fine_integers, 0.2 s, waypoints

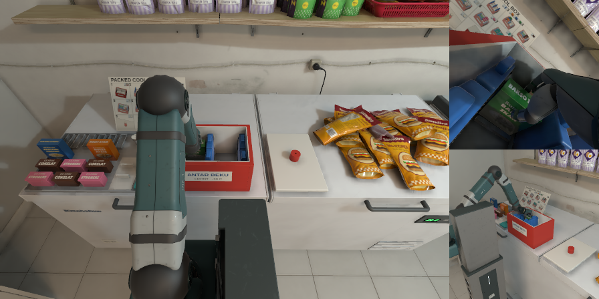R 83 -599 128, 3 -23 -97, -2 -97 23, 24, tips 15 19 124, 15 72 125, 6 45 63. Base. Head -90 48. Camera -60 94 865, 0 -67 -74, -100 0 0
8272,-59884,12770,29113,-256,409,2431,1473,1889,12445,1534,7172,12527,630,4468,6293,0,0,0,-15701,8393

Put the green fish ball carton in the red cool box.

8272,-59865,12728,29115,-260,404,917,1659,3984,11942,1738,5360,12019,633,4474,6291,3,0,0,-15697,8393
